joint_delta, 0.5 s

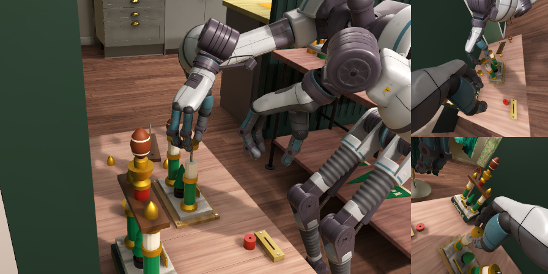R joints 99 16 -59 103 45 -89 41, 742 146 228, 2 1 -100, 87 49 2, 30, tips 21 30 153, 34 80 155, 9 80 155. L joints 87 71 -36 109 100 -79 -21, 656 362 295, -1 0 -100, -57 82 0, 39, tips 22 -28 153, 33 -87 154, 9 -88 154. Torso joints 379. Base. Camera 1096 944 698, -39 -79 -47, -91 41 6

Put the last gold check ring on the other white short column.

R493498495499492506502485t502516497i499493498m499493498 L500500500500501501499499t500500500i500500500m500500500 B500500500
